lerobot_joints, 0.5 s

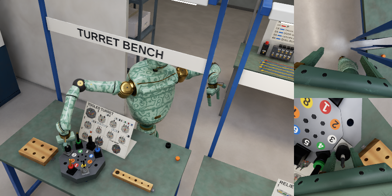R joints 58 117 -92 85 130 -69 -17, 131 -711 147, -1 0 -100, -4 -100 0, 41. L joints 73 86 -45 139 133 -125 111, 338 368 330, 31 11 -94, 30 -95 -1, 110. Torso joints 400. Base. Camera 1318 -885 1511, -65 43 -63, 50 86 7
{"right_j1.pos": 58.2, "right_j2.pos": 116.9, "right_j3.pos": -91.8, "right_j4.pos": 85.0, "right_j5.pos": 129.8, "right_j6.pos": -69.0, "right_j7.pos": -16.5, "right_grip.pos": 37, "left_j1.pos": 73.4, "left_j2.pos": 86.3, "left_j3.pos": -44.8, "left_j4.pos": 138.8, "left_j5.pos": 133.2, "left_j6.pos": -125.4, "left_j7.pos": 111.5, "left_grip.pos": 100, "t1.pos": 400.1, "forward.pos": 0.0, "left.pos": 0.0, "turn_left.pos": 0.0}

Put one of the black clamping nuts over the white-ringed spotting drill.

{"right_j1.pos": 43.5, "right_j2.pos": 116.6, "right_j3.pos": -85.9, "right_j4.pos": 84.5, "right_j5.pos": 137.2, "right_j6.pos": -62.0, "right_j7.pos": 41.8, "right_grip.pos": 28, "left_j1.pos": 73.4, "left_j2.pos": 86.2, "left_j3.pos": -44.9, "left_j4.pos": 138.7, "left_j5.pos": 133.2, "left_j6.pos": -125.5, "left_j7.pos": 111.5, "left_grip.pos": 100, "t1.pos": 400.2, "forward.pos": 0.3, "left.pos": -0.2, "turn_left.pos": 0.0}
